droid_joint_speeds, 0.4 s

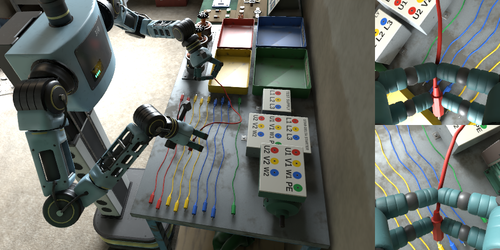R joints 5 40 -19 137 42 -81 77, 418 -134 188, 47 38 -80, 80 -56 20, 0, tips 19 -5 108, 19 7 108, -19 11 107, -19 -12 108. L joints 0 47 -14 130 47 -69 67, 449 179 167, 51 -38 -77, -80 -53 -27, 0, tips 19 5 108, 19 -7 109, -19 -11 108, -19 11 108. Torso joints 782. Base. Camera 522 -687 894, -15 65 -75, 99 13 -9

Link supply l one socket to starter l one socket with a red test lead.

[-0.04, 0.02, 0.01, 0.06, -0.02, -0.01, 0.03, 1.00, 0.000, 0.000, 0.000, 0.000, 0.000, 0.000, 0.000, 0.000, 0.000, 0.000, 0.000, 0.000, -0.07, 0.03, 0.04, 0.07, -0.01, 0.02, 0.02, 1.00, 0.000, 0.000, 0.000, 0.000, 0.000, 0.000, 0.000, 0.000, 0.000, 0.000, 0.000, 0.000, 0.000, 0.196, -0.013, 0.404]
